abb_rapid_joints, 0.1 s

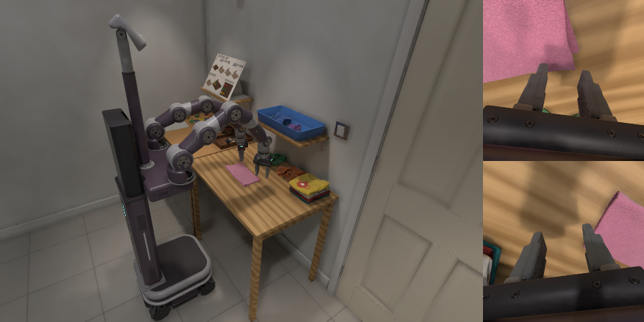R joints 3 53 -4 92 1 39 -40, 530 -215 107, 1 1 -100, -59 81 0, 50. L joints -11 60 7 68 2 43 -17, 577 79 65, 4 -3 -100, 46 89 -1, 41. Torso joints 679. Base. Camera -288 -1237 951, 48 72 -50, 84 -54 2
T_ROB_R: MoveAbsJ [3.4,52.5,-4.2,92.1,0.6,39.1,-40.0], vmax, fine, tool0;
T_ROB_R: g_MoveTo 49.7;
T_ROB_L: MoveAbsJ [-11.5,59.8,6.7,67.7,1.7,42.8,-17.3], vmax, fine, tool0;
T_ROB_L: g_MoveTo 41.4;
Set_torso [678.6];
Set_base [0.0,0.0,0.0];

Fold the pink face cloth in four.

T_ROB_R: MoveAbsJ [5.0,51.6,-3.9,92.9,0.6,39.0,-32.6], vmax, fine, tool0;
T_ROB_R: g_MoveTo 52.7;
T_ROB_L: MoveAbsJ [-11.7,60.5,6.6,66.9,1.1,42.9,-9.6], vmax, fine, tool0;
